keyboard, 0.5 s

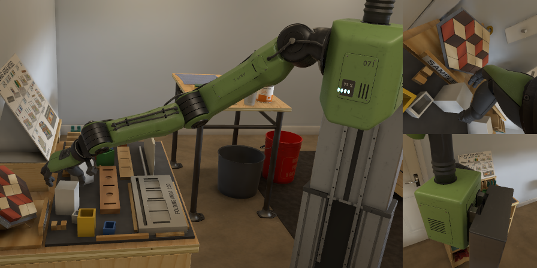R -343 595 1148, -1 87 50, -100 0 -2, 71, tips 15 4 124, 23 90 126, 6 90 125, -10 41 66. Base. Camera 701, 3 34 94, 100 -8 0

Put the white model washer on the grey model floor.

> f18
